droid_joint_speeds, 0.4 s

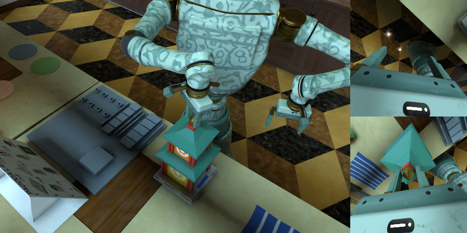R joints 96 11 -75 75 135 -132 -17, 519 -37 350, 0 0 -100, -77 -63 0, 37. L joints 79 72 -82 131 -132 105 -154, 348 296 218, -1 -1 -100, 0 -100 1, 110. Torso joints 357. Base. Camera 1108 12 1009, -66 -12 -74, -23 97 5

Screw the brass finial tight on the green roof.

[-0.18, -0.07, 0.29, -0.01, 0.02, -0.39, -1.77, 0.66, 0.00, 0.00, 0.00, 0.00, 0.00, 0.00, 0.00, 0.00, 0.001, 0.000, 0.000, 0.000]
